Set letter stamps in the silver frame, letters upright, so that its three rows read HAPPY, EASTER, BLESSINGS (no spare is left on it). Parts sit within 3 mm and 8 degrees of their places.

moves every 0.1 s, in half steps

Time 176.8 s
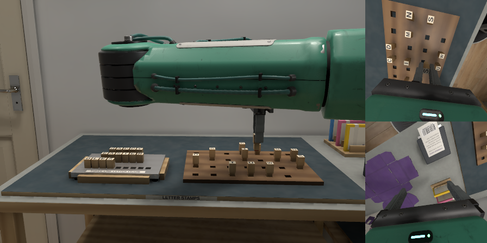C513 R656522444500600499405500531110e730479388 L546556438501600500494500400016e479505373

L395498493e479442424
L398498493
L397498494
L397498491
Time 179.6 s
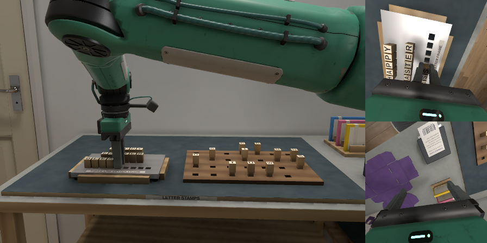C513 R656522444500600499405500531110e730479388 L459570433500600500494500400016e475486345

hold
hold
L501500498500500500513
hold
hold
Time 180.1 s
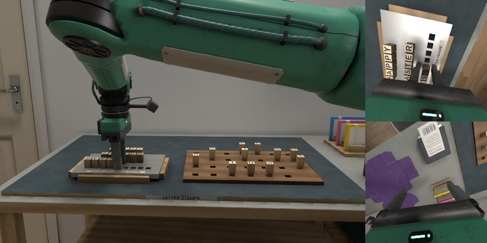C513 R656522444500600499405500531110e730479388 L459571433501600500494500400029e475486346

hold
L503484497
L504462498
L527452504
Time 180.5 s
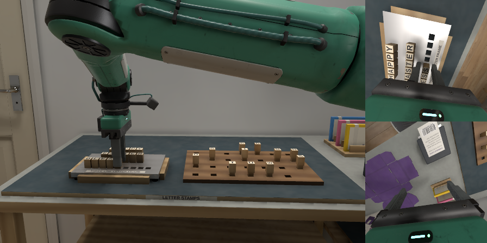C513 R656522444500600499405500531110e730479388 L459567433501600500494500400029e475485345

L567456513
L596470521e498510512
L606486524e498518522
L611496525
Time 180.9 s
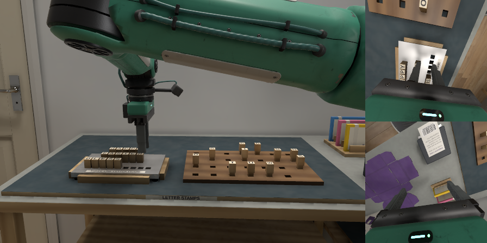C513 R657522444500600499405500531110e730479388 L477561437500600500494500400029e475486346

L612498523
L611496525
L609498524
L609498524
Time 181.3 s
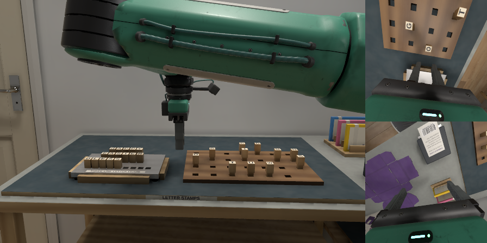C513 R656522444500600499405500531110e730479388 L501561443500600500494500400029e475491355

L611498525
L611498525
L609496524
L609498524
